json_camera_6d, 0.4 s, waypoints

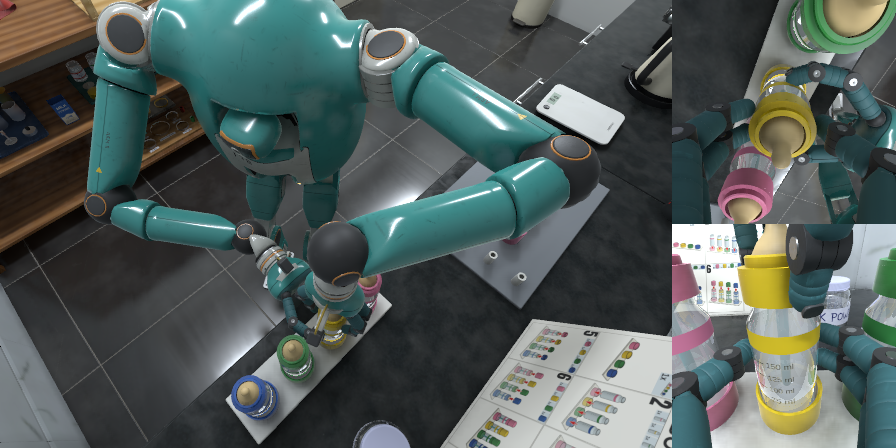R -11 179 656, 71 65 -27, -70 60 -39, 47, tips 0 -31 145, 12 32 147, -12 33 146. L -7 155 605, -4 52 85, -91 -37 18, 47, tips 0 33 146, 12 -31 147, -12 -32 147. Base. Camera 1536, 3 -51 -86
{"right": {"position": [-0.011, 0.179, 0.656], "rotation": [0.090, -0.462, -0.882, -0.699, 0.602, -0.387], "gripper": 0.047, "thumb": [0.000, -0.031, 0.145], "index": [0.012, 0.032, 0.147], "middle": [-0.012, 0.033, 0.146]}, "left": {"position": [-0.007, 0.155, 0.605], "rotation": [-0.406, 0.772, -0.489, -0.913, -0.366, 0.180], "gripper": 0.047, "thumb": [0.000, 0.033, 0.146], "index": [0.012, -0.031, 0.147], "middle": [-0.012, -0.032, 0.147]}, "base": [0.000, 0.000, 0.000]}

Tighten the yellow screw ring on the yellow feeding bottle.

{"right": {"position": [-0.011, 0.179, 0.656], "rotation": [0.090, -0.462, -0.882, -0.699, 0.602, -0.387], "gripper": 0.032, "thumb": [0.000, 0.001, 0.132], "index": [0.012, 0.004, 0.139], "middle": [-0.012, 0.005, 0.138]}, "left": {"position": [-0.007, 0.155, 0.605], "rotation": [-0.447, 0.755, -0.480, -0.894, -0.401, 0.201], "gripper": 0.029, "thumb": [0.000, 0.009, 0.138], "index": [0.012, -0.012, 0.142], "middle": [-0.012, -0.013, 0.143]}, "base": [0.000, 0.000, 0.000]}
